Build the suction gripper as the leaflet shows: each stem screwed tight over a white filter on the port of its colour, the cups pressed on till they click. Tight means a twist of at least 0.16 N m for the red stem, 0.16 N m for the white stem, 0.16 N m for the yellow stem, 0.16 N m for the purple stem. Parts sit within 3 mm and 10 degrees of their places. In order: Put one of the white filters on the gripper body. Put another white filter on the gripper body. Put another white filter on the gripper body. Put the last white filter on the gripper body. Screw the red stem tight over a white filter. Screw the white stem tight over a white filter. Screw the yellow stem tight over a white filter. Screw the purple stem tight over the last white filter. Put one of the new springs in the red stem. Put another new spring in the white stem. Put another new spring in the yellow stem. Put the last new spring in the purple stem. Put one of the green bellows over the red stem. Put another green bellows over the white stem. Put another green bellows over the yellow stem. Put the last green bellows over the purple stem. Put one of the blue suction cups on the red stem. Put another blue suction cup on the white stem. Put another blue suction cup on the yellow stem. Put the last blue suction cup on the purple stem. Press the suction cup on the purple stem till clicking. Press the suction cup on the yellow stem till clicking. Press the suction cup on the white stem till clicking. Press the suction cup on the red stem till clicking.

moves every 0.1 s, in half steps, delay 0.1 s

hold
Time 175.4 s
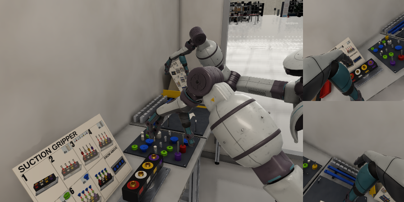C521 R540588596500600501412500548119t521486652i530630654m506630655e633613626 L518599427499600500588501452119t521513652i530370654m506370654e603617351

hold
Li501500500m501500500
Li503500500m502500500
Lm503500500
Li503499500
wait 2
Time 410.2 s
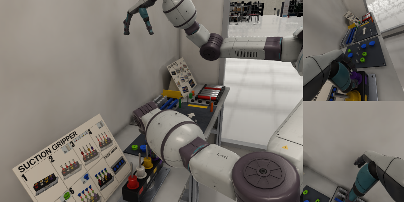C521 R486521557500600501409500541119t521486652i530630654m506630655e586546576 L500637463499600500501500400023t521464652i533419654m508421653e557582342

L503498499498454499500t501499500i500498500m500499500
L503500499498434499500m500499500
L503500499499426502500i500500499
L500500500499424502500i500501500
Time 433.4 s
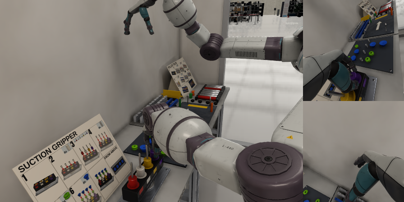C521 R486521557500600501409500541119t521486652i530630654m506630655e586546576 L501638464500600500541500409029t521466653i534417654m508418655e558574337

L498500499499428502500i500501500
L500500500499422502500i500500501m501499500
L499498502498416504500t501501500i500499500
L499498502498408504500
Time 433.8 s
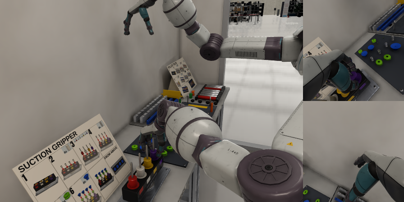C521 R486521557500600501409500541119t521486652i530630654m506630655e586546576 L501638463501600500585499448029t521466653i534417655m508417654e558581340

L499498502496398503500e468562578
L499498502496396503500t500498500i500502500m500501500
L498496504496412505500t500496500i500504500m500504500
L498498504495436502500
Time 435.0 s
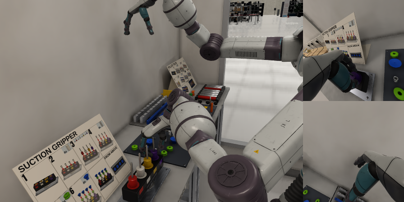C521 R486521558500600501409500541119t521486652i530630654m506630655e586546576 L501638464500600499597500525022t521463653i534420654m508422653e552595358

L499500497504592500500
L498500499504592500500e528436425
L498500499503592499500
L500500500504586497500t497474490i498515495
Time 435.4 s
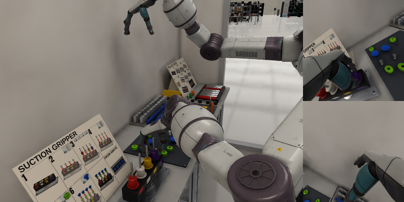C521 R486521557500600501409500540119t521486652i530630654m506630655e586546576 L501638463499600498592500462021t526462653i534420655m508423653e557583343

L501500503505582498500
L501500503505576498500t493475491m501508497e498462486
L501500503504572497500
L503498504503566499500t488476491i498516495
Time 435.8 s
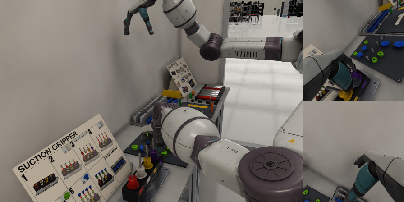C521 R486521557500600501409500540119t521486652i530630654m506630655e586546576 L501638463499600499556500417019t531461652i534419655m507424653e559574337

L505498504503544499500
Lt481477491i498518494
hold
Lt478477491m502504498
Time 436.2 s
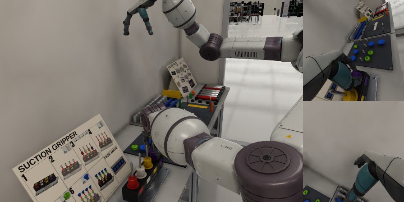C521 R485521557500600501409500540119t521486652i530630654m506630655e586546576 L500638463499600500529500404017t536460652i534418655m507427653e557573337

L508498506501502498500t489483494i498513496m501503498
L508498506501494498500t503493498i499505499m500501499
L510498507501484498500t509498499i499500500m499500500
L508498506500488500500t509498499m500499500
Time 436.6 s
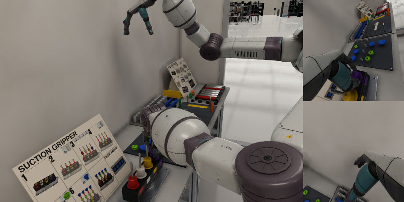C521 R486521557500600501409500540119t521486652i530630654m506630655e586546576 L500638463499600501532501405020t527462653i535418655m507427652e558573337

L508498506500496500500t507498499i500499500
Lt503499499i500499500m500498500
Lt501501500i500497500m500497500
Lt496507501i500494500m501491500
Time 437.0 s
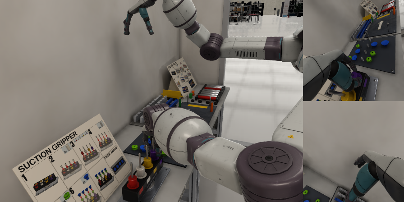C521 R486521558500600501409500541119t521486652i530630654m506630655e586546576 L500638464499600501537501407022t535463652i534417655m506424653e558573337

Lt491508501i500496500m501488501
Lt489506501m503489501
Lt491503501i499501500m502496501
Lt495501500
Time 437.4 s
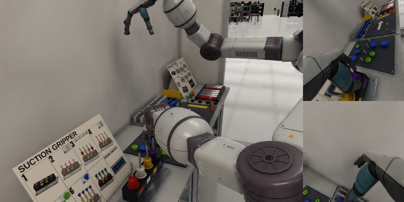C521 R486521558500600501409500541119t521486652i530630654m506630655e586546576 L501638464499600501537501407037t528470653i534412655m508412654e558573337

Lt497501500
Lm500501500
hold
Lt499500500
hold
L500496500
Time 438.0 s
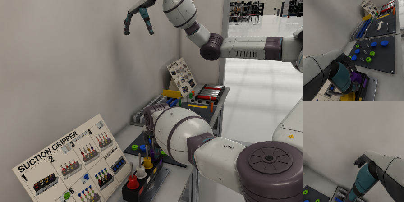C521 R486521558500600501409500541119t521486652i530630654m506630655e586546576 L501638464499600501537501407038t522471653i533413655m509412654e558573337

L500480500
L500460500
L500434500
L500416500e493468496
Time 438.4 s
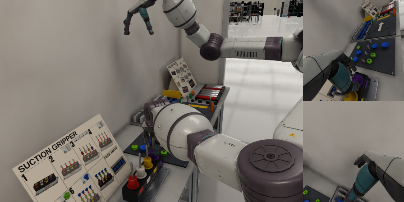C521 R486521558500600501409500541119t521486652i530630654m506630655e586546576 L501630464499600501537501407038t521471653i533413655m509412654e558570336

L500404500e490464497
L502406505498496499500t500498500i500503500m500501500
L505436527498486499500t500495500i500506500m500505500
L507472550500474500500t500495500i500506500
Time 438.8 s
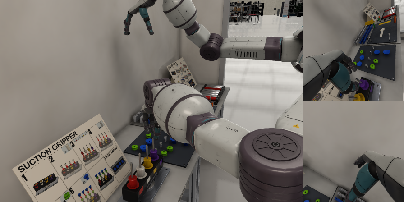C521 R486521557500600501409500541119t521486652i530630654m506630655e586546576 L501612466499600500541501409034t522469653i533416655m509414654e555565337

L511512563500466500500t500495500i500505500m500505500
L511534568500464500500t500499500i500501500m500501500
L513542569500464500500t500494499i500505499m500503499
L514544567499464502500t500499500i500501500m500501500
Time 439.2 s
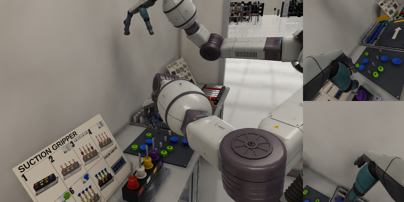C521 R486521558500600501409500541119t521486652i530630654m506630655e586546576 L504616479500600500563500422025t522465653i533420655m509418654e549572348

L514546567499464502500t500497499i500502499m500501500
L513546569499462502500t501490498i499505499m500505499e471546577
L513546569499462502500t499500500i500499500m500502500
L513546569499464502500t500496499i500501499m500502499
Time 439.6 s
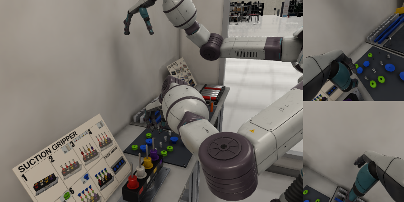C521 R486521557500600501409500541119t521486652i530630654m506630655e586546576 L506624491500600500579500439015t522458652i533425654m509421654e544579359

L514548567499464502500t499506501i501496501m500499501
L513546569499464502500m500499501
L514546567499464502500
L513548560497468501500e493542588
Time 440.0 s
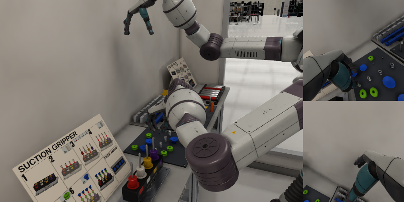C521 R486521558500600501409500541119t521486652i530630654m506630655e586546576 L509635507500600501594500465022t521463653i534421655m509421654e540593382

L509544540497478501500
L504536520499490502500
L502524505
hold
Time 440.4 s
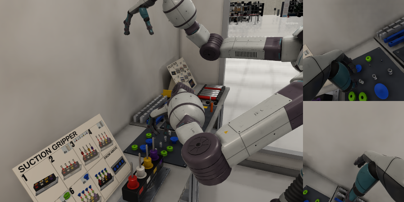C521 R486521558500600501409500541119t521486652i530630654m506630655e586546576 L510642513500600500597500475022t521463653i534421655m509421655e540598390

hold
hold
hold
hold
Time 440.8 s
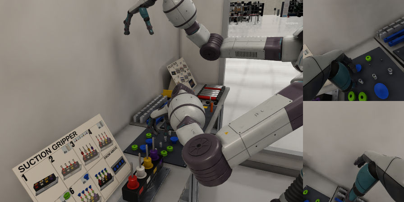C521 R486521558500600501409500541119t521486652i530630654m506630655e586546576 L510642513500600500597500474022t521463653i534421655m509421655e541598390

L502520501
L502540501
L502556501
L500556500e511518501
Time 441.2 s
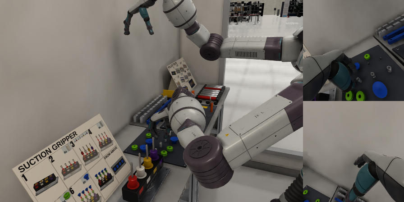C521 R486521557500600501409500541119t521486652i530630654m506630655e586547576 L510649513500600500597500475022t521463653i534421655m509421655e542601390

L502550501e509512500
L500534500
L500516500
hold
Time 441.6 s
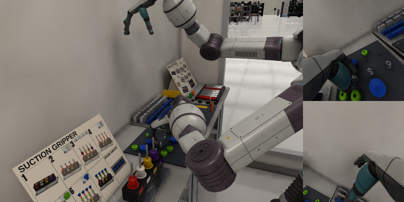C521 R486521558500600501409500541119t521486652i530630654m506630655e586546576 L510657513500600500597500474022t521463653i534421655m509421655e544603390

hold
hold
Lt500497501i500504500m500504500
L500502500t500496501i500506500m500505500
Lt500495500i500506500m500505500
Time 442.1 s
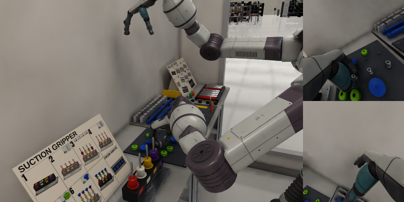C521 R486521558500600501409500541119t521486652i530630654m506630655e586546576 L510657513500600500597500474019t521462653i534423655m509423655e544603390

Lt500494500i500506500m500505500
Lt500494500i500506500m500505500
Lt500495500i500506500m500505500
Lt500494500i500507500m500505500
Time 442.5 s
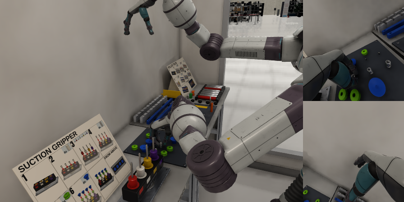C521 R486521558500600501409500541119t521486652i530630654m506630655e586546576 L510657513500600500597500474006t521456654i534430655m509429655e544603390

Lt500497499i499502499m500501499
Lt501494498i499503498m500502498
L500498500t501490496i498503497m500504497
L500480500i499504498
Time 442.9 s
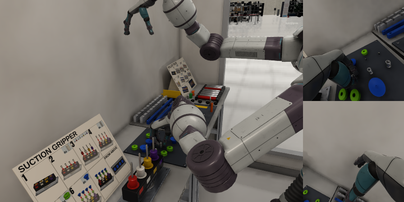C521 R486521558500600501409500541119t521486652i530630654m506630655e586546576 L510657513500600500597500474003t521454653i534432655m509430654e544603390

L500456500t501490497i499505498
L498430499m499505498
L498414495e478464500
L495404484e477454489
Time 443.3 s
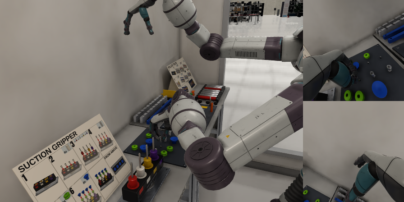C521 R486521558500600501409500541119t521486652i530630654m506630655e586546576 L510644513499600500597501474001t521453653i534433654m509430654e541599390

L489402468e481452475
L481408448498502499500e489452454
L478422431498504499500e498452437
L474440416498504499500e507456419
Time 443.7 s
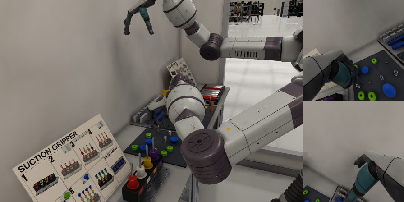C521 R486521558500600501409500541119t521486652i530630654m506630655e586546576 L507625503499600500596501473001t521453653i534433654m509430654e539589381

L471452405501506498500e517456406
L471466401501506498500e526460401
L467468399500504500500e532458402
L469470400500504500500e535456406
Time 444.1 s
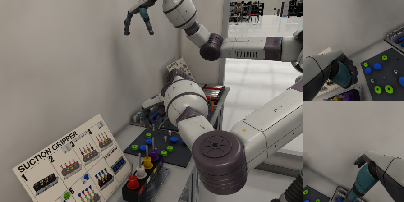C521 R486521557500600501409500540119t521486652i530630654m506630655e586547576 L501617485499600500595501470001t521453653i534433654m509430654e542582366

L469470400501506498500e540454410
L469472400499506497500e544454410
L467468399500506500500e549450415
L470470398500506500500e551450418
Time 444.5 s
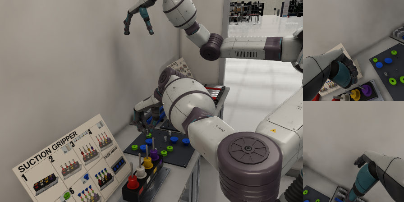C521 R486520558500600501409500540119t521486652i530630654m506630655e586546576 L495611464499600500594501466001t521453653i534433654m509430654e550573346

L470472398e552450425
L469470400501504498500
L468470402501506498500
L469476400500506500500
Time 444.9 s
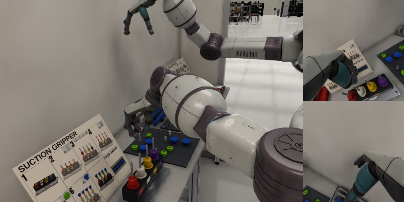C521 R486521558500600501409500540119t521486652i530630654m506630655e586546576 L488604440500600500592500462001t521453653i534433654m509430654e564560327

L470482403500504500500
L473508418500504500500
L481538439
L490550466
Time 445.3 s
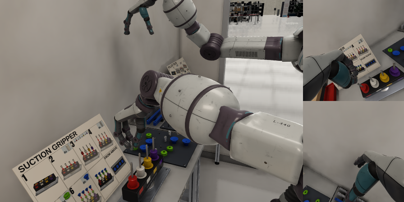C521 R486521557500600501409500540119t521486652i530630654m506630655e586546576 L482606423500600500591500459001t521453653i534433654m509430654e573553318

L495540487t500492498i499504499m500506498
L500522500
L499506502
hold
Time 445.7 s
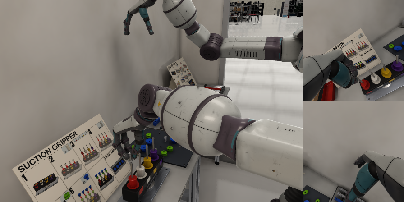C521 R486521558500600501409500541119t521486652i530630654m506630655e586546576 L482611421500600500591500459001t521453653i534433654m509430655e574553318

hold
L502508501
L502516501
L502520501
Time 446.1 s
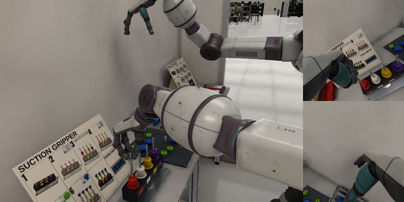C521 R486521557500600501409500541119t521486652i530630654m506630655e586546576 L482612421500600500591500459001t521453653i534433654m509430655e574554318

L500522500
L500534500
L500546500
L500556500
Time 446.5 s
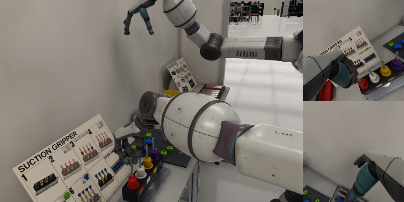C521 R486521558500600501409500541119t521486652i530630654m506630655e586546576 L482619422500600500591500459001t521453653i534433654m509430655e574555318

L500556500
L500544500
L500528500t500494498i499502499m500504498
L500514500t500498499i500501500m500501499
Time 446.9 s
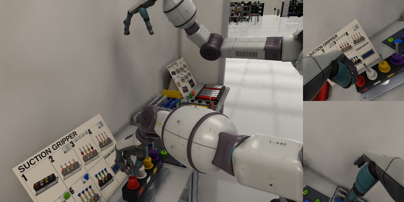C521 R486521558500600501409500541119t521486652i530630654m506630655e586546576 L482629422500600500591500459001t521454653i534433654m509430655e574558319

Lt500501500i500499500m500499500
hold
Lt500501500i500499500m500499500
Lt500501500i500499500m500499500
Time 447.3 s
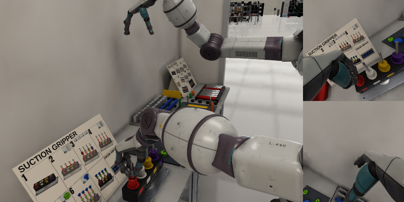C521 R486521558500600501409500541119t521486652i530630654m506630655e586546576 L482629422500600500591500459004t521455653i534432655m509429655e574558319

Lt500503500i500497500m500497500
Lt500506500i500491500m500493500
Lt500508500i499487500m500490500
Lt500505500i499492500m500494500
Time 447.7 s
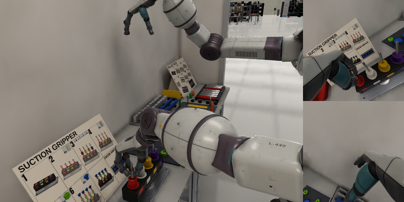C521 R486521558500600501409500541119t521486652i530630654m506630655e586546576 L482629422500600500591500459014t521459653i534426654m509424655e574558319

Lm500498500
hold
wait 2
L500480500
L500456500
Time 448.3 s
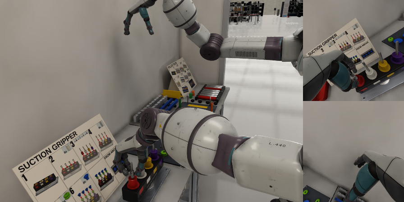C521 R486521558500600501409500541119t521486652i530630654m506630655e586546576 L482629422500600500591500459022t521463653i533420654m509420655e574558319

L499428502
L503414508e496474498
L510408525
L516414548
